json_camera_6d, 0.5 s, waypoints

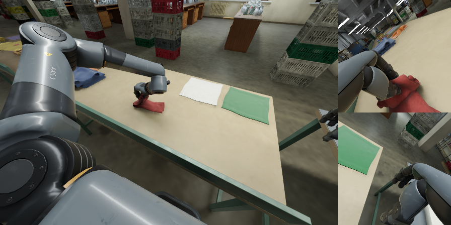R 528 54 373, 0 67 74, 69 -54 49, 70, tips 17 4 123, 27 90 125, 6 90 124, -16 90 121. L -165 -105 706, -25 49 84, 76 63 -14, 4, tips 15 -34 124, 24 -55 126, 6 -55 127, -13 -49 121. Base. Head 24 48. Camera 1314, 0 -67 -74
{"right": {"position": [0.528, 0.054, 0.373], "rotation": [-0.725, -0.510, 0.463, 0.689, -0.537, 0.487], "gripper": 0.070, "thumb": [0.017, 0.004, 0.123], "index": [0.027, 0.090, 0.125], "middle": [0.006, 0.090, 0.124], "ring": [-0.016, 0.090, 0.121]}, "left": {"position": [-0.165, -0.105, 0.706], "rotation": [0.594, -0.603, 0.532, 0.764, 0.630, -0.138], "gripper": 0.004, "thumb": [0.015, -0.034, 0.124], "index": [0.024, -0.055, 0.126], "middle": [0.006, -0.055, 0.127], "ring": [-0.013, -0.049, 0.121]}, "base": [0.000, 0.000, 0.000], "head": [0.420, 0.838]}

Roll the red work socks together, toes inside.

{"right": {"position": [0.529, 0.055, 0.373], "rotation": [-0.728, -0.510, 0.457, 0.685, -0.537, 0.492], "gripper": 0.070, "thumb": [0.017, 0.004, 0.123], "index": [0.027, 0.090, 0.124], "middle": [0.006, 0.090, 0.124], "ring": [-0.016, 0.091, 0.121]}, "left": {"position": [-0.148, -0.096, 0.705], "rotation": [0.563, -0.620, 0.546, 0.699, 0.710, 0.086], "gripper": 0.000, "thumb": [0.022, -0.074, 0.105], "index": [0.022, -0.030, 0.114], "middle": [0.006, -0.037, 0.118], "ring": [-0.012, -0.048, 0.121]}, "base": [0.000, 0.000, 0.000], "head": [0.422, 0.838]}
